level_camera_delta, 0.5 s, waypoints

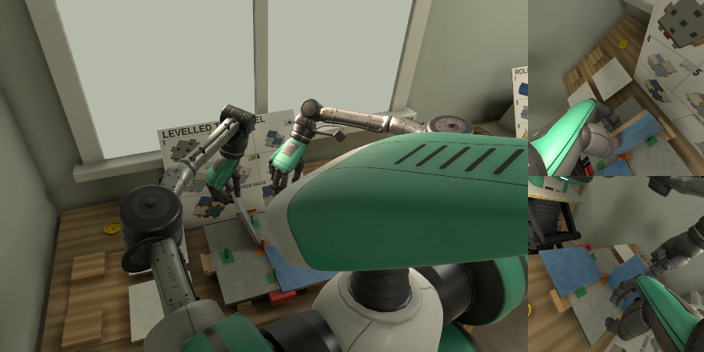R 66 642 799, 0 100 0, -70 0 -72, 26, tips 15 26 124, 24 68 125, 6 68 125, -10 40 66, -22 39 60. L -80 615 741, 38 92 10, 88 -40 28, 3, tips 14 -39 123, 23 -57 124, 5 -57 124, -10 -43 56, -22 -41 51. Base. Camera 798, 0 60 80, 100 0 0

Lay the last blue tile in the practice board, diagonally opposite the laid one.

R500500500t500500500i500500500m500501500r500500500l500500500 L478509492504498490497t500481492i499505499m501508497r500500500l500500500 B500500500
